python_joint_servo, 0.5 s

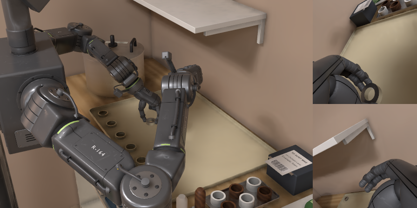R joints 55 66 -46 132 80 -34 85, 446 -78 342, -8 94 -34, 100 9 -1, 35, tips 13 15 104, 20 63 105, 6 63 105, -8 34 55, -18 33 50. L joints 71 54 -91 133 40 -63 58, 420 100 98, 0 0 -100, -86 51 0, 26, tips 12 -18 105, 20 -57 105, 5 -56 105, -8 -34 49, -18 -34 45. Torso joints 792. Base. Camera 21 -1050 832, 30 82 -49, 93 -36 -3
right.servo_j([0.956, 1.153, -0.798, 2.308, 1.399, -0.589, 1.484])
right.gripper.move(0.035)
right.move_thumb(0.013, 0.015, 0.104)
right.move_index(0.020, 0.063, 0.105)
right.move_middle(0.006, 0.063, 0.105)
right.move_ring(-0.008, 0.034, 0.055)
right.move_little(-0.018, 0.033, 0.050)
left.servo_j([1.234, 0.944, -1.583, 2.326, 0.690, -1.103, 1.008])
left.gripper.move(0.026)
left.move_thumb(0.012, -0.018, 0.105)
left.move_index(0.020, -0.057, 0.105)
left.move_middle(0.005, -0.056, 0.105)
left.move_ring(-0.008, -0.034, 0.049)
left.move_little(-0.018, -0.034, 0.045)
torso.move(0.792)
base.move(0.000, 0.000, 0.000)

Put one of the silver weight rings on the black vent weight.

right.servo_j([0.957, 1.151, -0.798, 2.307, 1.399, -0.591, 1.484])
right.move_thumb(0.013, 0.016, 0.104)
right.move_index(0.020, 0.064, 0.105)
right.move_middle(0.006, 0.064, 0.106)
right.move_little(-0.018, 0.033, 0.049)
left.servo_j([1.368, 1.459, -1.499, 2.359, 1.063, -0.959, 0.683])
left.gripper.move(0.011)
left.move_thumb(0.013, -0.031, 0.102)
left.move_index(0.019, -0.049, 0.103)
left.move_middle(0.005, -0.050, 0.103)
left.move_ring(-0.008, -0.035, 0.048)
left.move_little(-0.018, -0.035, 0.042)
